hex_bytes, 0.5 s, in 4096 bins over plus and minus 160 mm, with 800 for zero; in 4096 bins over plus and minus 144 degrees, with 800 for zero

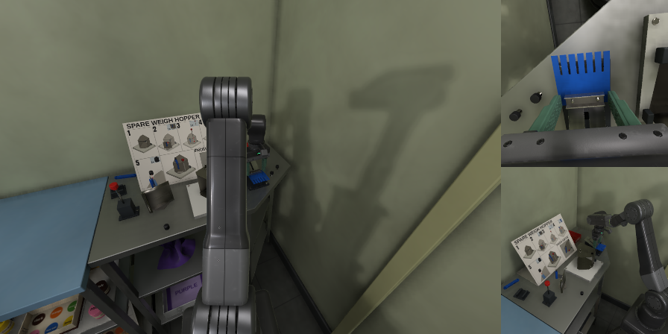R 23 535 705, 0 100 0, -92 -1 -40, 68. Base. Camera 601, 0 59 81, 100 0 0

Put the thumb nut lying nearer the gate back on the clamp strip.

7EB7186DE8017FC800B46800800800
